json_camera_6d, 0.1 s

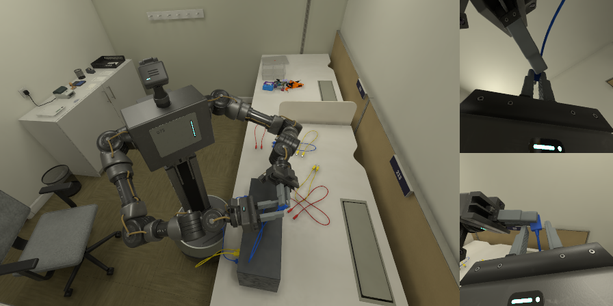R 154 177 683, 98 -20 -9, 4 56 -83, 34. L 171 158 677, -10 72 -69, 82 45 35, 11. Base. Camera 1127, -9 -70 -71
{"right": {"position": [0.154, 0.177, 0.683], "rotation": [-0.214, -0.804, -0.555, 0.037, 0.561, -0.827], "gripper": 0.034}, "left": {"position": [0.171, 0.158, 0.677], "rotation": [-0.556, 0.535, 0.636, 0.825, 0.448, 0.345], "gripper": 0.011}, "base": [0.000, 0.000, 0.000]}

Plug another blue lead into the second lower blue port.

{"right": {"position": [0.154, 0.177, 0.683], "rotation": [-0.213, -0.804, -0.555, 0.034, 0.561, -0.827], "gripper": 0.000}, "left": {"position": [0.171, 0.158, 0.677], "rotation": [-0.557, 0.535, 0.636, 0.825, 0.448, 0.345], "gripper": 0.000}, "base": [0.000, 0.000, 0.001]}
